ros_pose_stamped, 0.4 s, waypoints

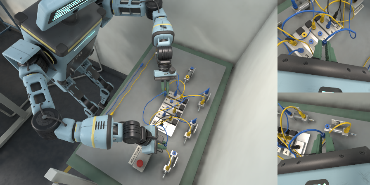R 751 -238 130, 60 28 -75, 43 -90 1, 11. L 637 23 129, 37 -54 -76, -82 -57 1, 11. Base. Camera 764 -467 939, -27 44 -86, 87 49 -1
right_pose: {position: {x: 0.7505, y: -0.2378, z: 0.1299}, orientation: {x: -0.911, y: -0.207, z: -0.348, w: 0.076}}
right_gripper: {position: 0.0114}
left_pose: {position: {x: 0.6373, y: 0.0229, z: 0.1294}, orientation: {x: 0.829, y: -0.435, z: 0.308, w: 0.166}}
left_gripper: {position: 0.0114}
base: {forward: 0.0000, left: 0.0000, turn_left: 0.000}

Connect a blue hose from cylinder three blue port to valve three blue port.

right_pose: {position: {x: 0.7553, y: -0.2349, z: 0.1229}, orientation: {x: -0.910, y: -0.206, z: -0.352, w: 0.074}}
right_gripper: {position: 0.0004}
left_pose: {position: {x: 0.6394, y: 0.0185, z: 0.1223}, orientation: {x: 0.827, y: -0.428, z: 0.321, w: 0.171}}
left_gripper: {position: 0.0002}
base: {forward: 0.0003, left: -0.0003, turn_left: 0.000}
